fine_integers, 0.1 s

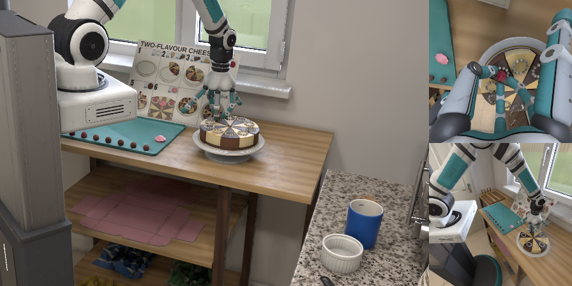R 581 89 125, 0 0 -100, -14 -99 0, 27, tips 0 -21 147, 109 -35 133, 12 17 147, -13 18 147, -108 -35 133. Base. Camera -438 -1146 727, 58 71 -41, 79 -61 6
58149,8868,12543,-31323,2255,-33,2708,0,-2115,14653,10891,-3502,13297,1239,1708,14674,-1330,1800,14669,-10823,-3541,13339,0,0,0

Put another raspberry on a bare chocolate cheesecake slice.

57958,9036,14135,-31343,2119,-16,3267,0,-2434,14660,11291,-3602,12897,1416,1962,14686,-1476,1973,14679,-11149,-3623,13000,-25,3,1
